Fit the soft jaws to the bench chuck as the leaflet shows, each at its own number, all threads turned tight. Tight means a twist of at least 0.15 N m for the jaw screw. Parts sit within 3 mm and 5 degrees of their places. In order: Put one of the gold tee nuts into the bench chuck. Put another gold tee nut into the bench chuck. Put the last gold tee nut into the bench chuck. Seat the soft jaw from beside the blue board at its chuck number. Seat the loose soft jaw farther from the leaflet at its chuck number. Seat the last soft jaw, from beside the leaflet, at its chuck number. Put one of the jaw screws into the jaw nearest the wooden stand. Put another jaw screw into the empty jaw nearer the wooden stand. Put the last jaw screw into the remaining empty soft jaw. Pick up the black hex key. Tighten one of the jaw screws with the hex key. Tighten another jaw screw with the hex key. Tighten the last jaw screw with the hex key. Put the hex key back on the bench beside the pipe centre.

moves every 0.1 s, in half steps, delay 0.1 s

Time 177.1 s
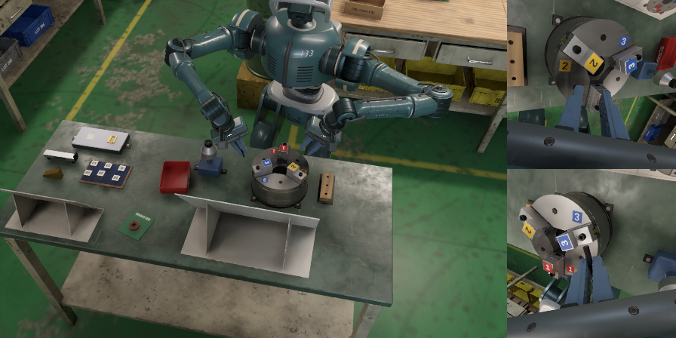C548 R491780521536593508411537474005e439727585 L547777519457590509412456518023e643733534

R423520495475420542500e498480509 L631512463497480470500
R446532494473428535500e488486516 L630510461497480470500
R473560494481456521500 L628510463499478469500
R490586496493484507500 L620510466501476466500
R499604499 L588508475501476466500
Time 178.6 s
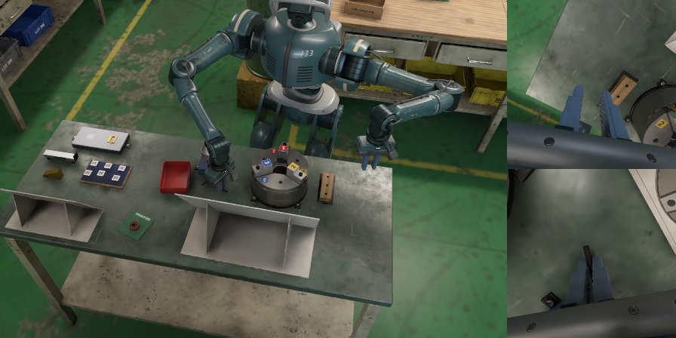C548 R473829520500600500440500420005e439746582 L595781506500600500401500486023e656740547

R500502500
hold
hold
R500500500500500500519
hold
hold
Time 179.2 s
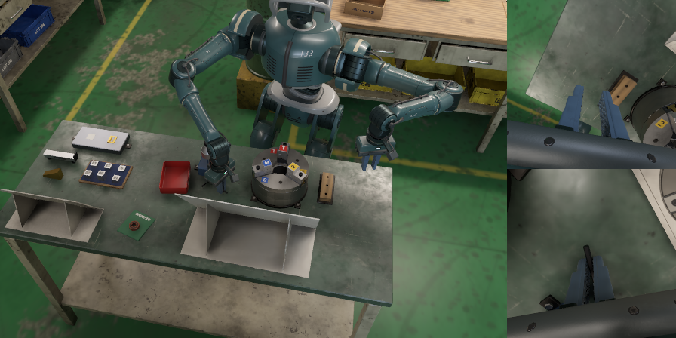C548 R473830520500600500440500420011e440746582 L595781506500600500401500486023e656740547

hold
hold
hold
R500488500
R500472500
R500444500
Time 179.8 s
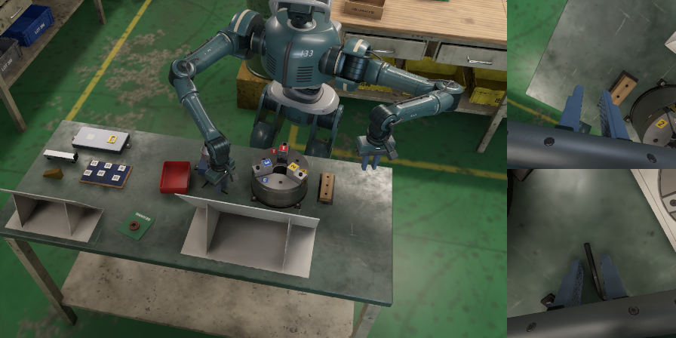C548 R473828520500600500440500420024e439746582 L595781506500600500401500486023e656740547

R500416500e493450507
R500398500e495440509
R501392501
R501408501
R500432500
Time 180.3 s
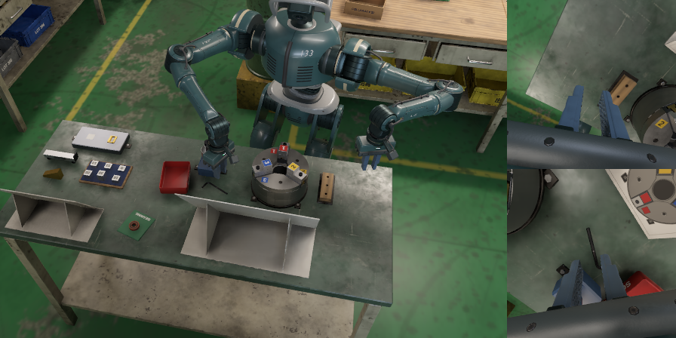C548 R473805520500600500439500420024e438733584 L595781506500600500401500486023e656740547

R500460500
R500484500
hold
hold
hold
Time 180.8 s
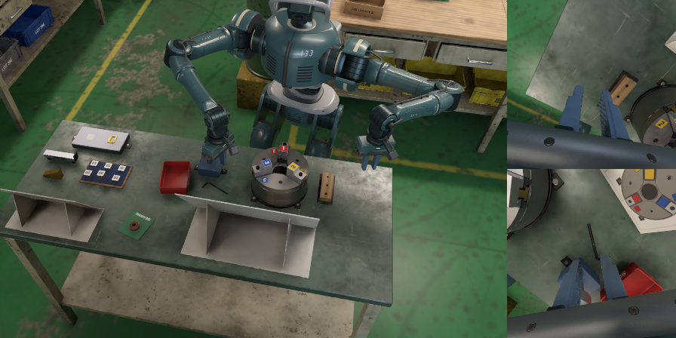C548 R473797520500600500439500420024e437729585 L595781506500600500401500486023e656740547

hold
hold
hold
hold
hold
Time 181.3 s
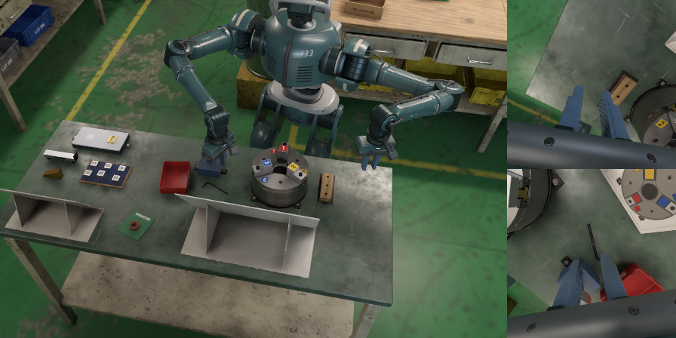C548 R473797520500600500439500420024e437729585 L595781506500600500401500486023e656740547

done
